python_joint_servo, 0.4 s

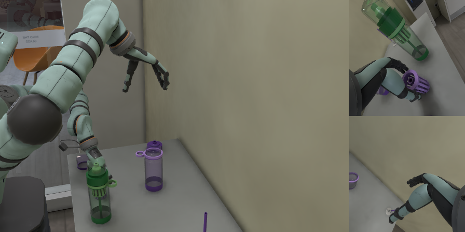R joints 140 72 -82 91 -117 112 -167, 498 -192 1284, 0 0 -100, 100 0 0, 81, tips 13 -10 103, 18 89 104, 3 90 105. L joints 75 56 -73 134 69 -67 60, 377 32 870, 1 -1 -100, -50 86 -2, 64, tips 13 -1 104, 18 -78 105, 3 -79 105. Torso joints 198. Base. Camera 302 -1028 1606, 28 86 -43, 95 -31 1
right.servo_j([2.444, 1.261, -1.433, 1.595, -2.034, 1.958, -2.907])
right.gripper.move(0.081)
right.move_thumb(0.013, -0.010, 0.103)
right.move_index(0.018, 0.089, 0.104)
right.move_middle(0.003, 0.090, 0.105)
left.servo_j([1.304, 0.971, -1.271, 2.341, 1.200, -1.163, 1.051])
left.gripper.move(0.064)
left.move_thumb(0.013, -0.001, 0.104)
left.move_index(0.018, -0.078, 0.105)
left.move_middle(0.003, -0.079, 0.105)
torso.move(0.198)
base.move(0.000, 0.000, 0.000)

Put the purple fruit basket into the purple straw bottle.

left.servo_j([1.277, 0.963, -1.279, 2.331, 1.164, -1.153, 1.043])
left.gripper.move(0.066)
left.move_index(0.018, -0.079, 0.105)
